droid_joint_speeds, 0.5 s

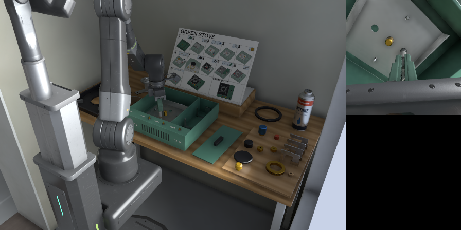R joints -20 23 113 -5 42 70, 411 44 75, 4 -4 -100, -73 -69 0, 4. Torso joints 374. Base. Camera -581 -654 829, 71 45 -55, 53 -85 -1

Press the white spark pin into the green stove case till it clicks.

[0.00, 0.03, 0.02, 0.00, -0.05, 0.01, 1.00, 0.000, 0.000, 0.000, 0.000]
